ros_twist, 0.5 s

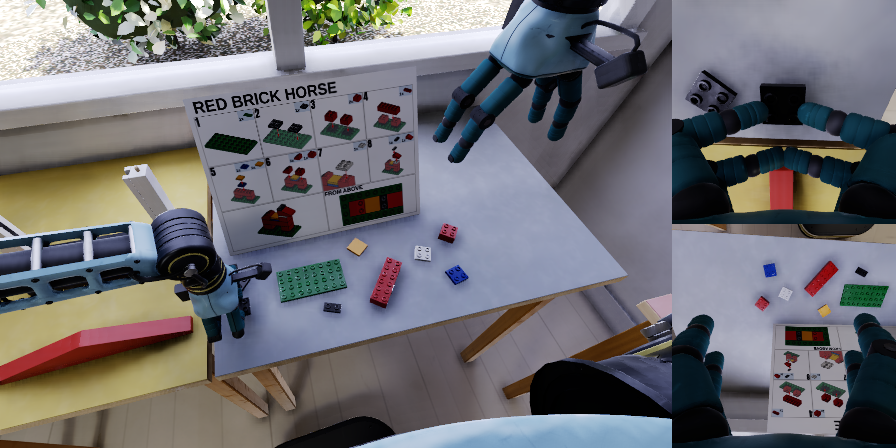R 368 -299 332, 0 0 -100, 0 100 0, 112, tips 19 -66 131, 19 66 131, -19 66 131, -19 -66 131. L 386 92 18, 0 0 -100, -100 3 0, 20, tips 19 17 109, 19 -19 110, -19 -6 103, -19 6 103. Base. Head -17 53. Camera 123 -22 570, 57 -18 -80, -29 -96 0

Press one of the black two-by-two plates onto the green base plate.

right_twist: {linear: {x: 0.001, y: -0.002, z: -0.001}, angular: {x: 0.00, y: 0.00, z: 0.00}}
right_gripper: {position: 0.112}
right_thumb: {thumb_x: 0.000, thumb_y: 0.000, thumb_z: 0.000}
right_index: {index_x: 0.000, index_y: 0.000, index_z: 0.000}
right_middle: {middle_x: 0.000, middle_y: 0.000, middle_z: 0.000}
right_ring: {ring_x: 0.000, ring_y: 0.000, ring_z: 0.000}
left_twist: {linear: {x: 0.047, y: -0.166, z: 0.045}, angular: {x: 0.01, y: 0.01, z: -0.05}}
left_gripper: {position: 0.005}
left_thumb: {thumb_x: 0.000, thumb_y: 0.000, thumb_z: 0.000}
left_index: {index_x: 0.000, index_y: 0.000, index_z: 0.000}
left_middle: {middle_x: 0.000, middle_y: 0.000, middle_z: 0.000}
left_ring: {ring_x: 0.000, ring_y: 0.000, ring_z: 0.000}
cmd_vel: {linear: {x: 0.000, y: 0.000}, angular: {z: 0.000}}
head: {pan: 0.00, tilt: 0.00}
